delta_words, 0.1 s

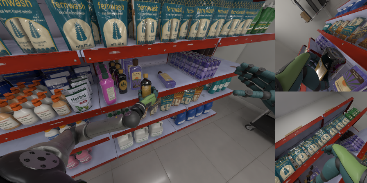R 318 143 250, -81 -8 58, 57 -35 74, 96, tips 15 -12 123, 21 106 124, 4 106 125, -13 107 122, -28 104 102. L 52 349 454, -12 -7 99, -99 -7 -13, 64, tips 15 -8 125, 22 -86 125, 4 -86 125, -12 -80 121, -27 -81 109. Camera 465, 0 61 79, 100 0 0

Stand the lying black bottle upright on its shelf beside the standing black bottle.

R right 0 L left 28 up 1 near 7 tipaway 7 ccw 4 tipleft 2 close 15t499454488i498528496m500517497r500505499
